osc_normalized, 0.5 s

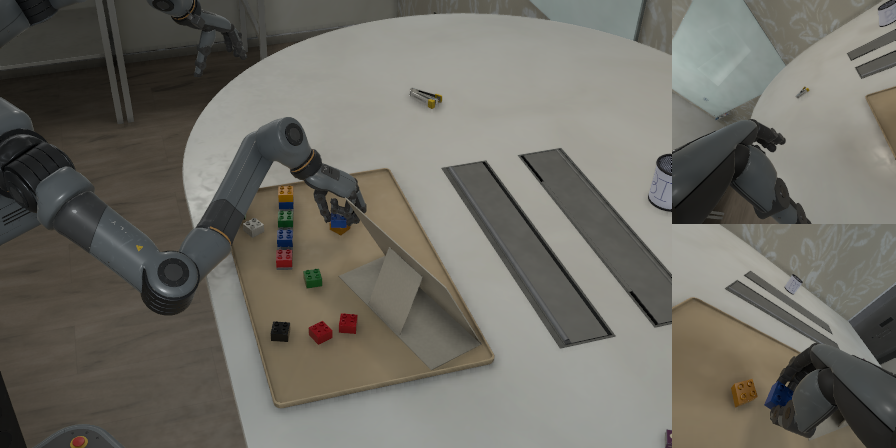R 542 -492 1134, 0 0 -100, 66 -76 0, 25, tips 16 26 123, 25 68 125, 6 68 124, -13 40 60. L 600 -83 1312, 0 0 -100, -100 0 0, 96, tips 17 13 122, 29 -106 123, 6 -107 125, -18 -107 121. Camera -498 -1458 2225, 57 54 -62, 68 -73 0

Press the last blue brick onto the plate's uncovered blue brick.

[-0.449, 0.411, 0.018, -0.007, -0.001, 0.078, 0.79, 0.000, 0.000, 0.000, 0.000, 0.000, 0.000, 0.000, 0.000, 0.000, 0.000, 0.006, -0.011, 0.000, 0.000, 0.000, 0.000, 0.000, 0.000, -1.00, 0.000, 0.000, 0.000, 0.000, 0.000, 0.000, 0.000, 0.000, 0.000, 0.000, 0.000, 0.000]
